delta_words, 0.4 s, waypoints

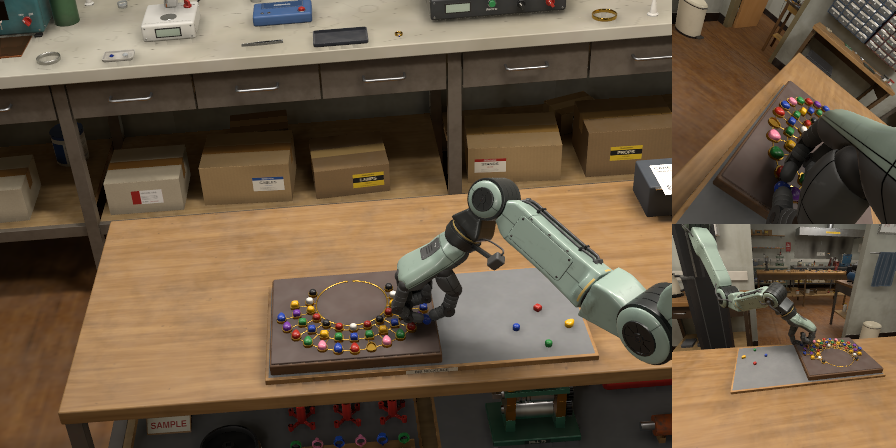R 74 1162 1415, 1 100 0, -100 1 -3, 0, tips 23 41 129, 25 69 131, 8 52 79, -13 50 70. Camera 1216, -4 56 83, 100 7 0

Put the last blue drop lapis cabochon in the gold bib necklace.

R left 73 up 8 near 36 cw 15t501509496i502491495m500501498r500501497
